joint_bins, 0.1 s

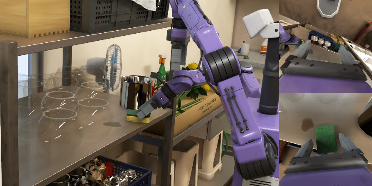R joints 138 66 56 129 53 69 41, 531 -214 38, 72 12 -69, 16 -99 -1, 88. L joints 157 8 72 65 31 -145 118, 359 4 294, 0 0 -100, 0 100 0, 94. Torso joints 785. Camera 81 1527 607, 25 -93 -26, -96 -27 6

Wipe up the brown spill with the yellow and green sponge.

126 127 128 127 127 126 129 239 128 128 128 128 128 128 128 255 128
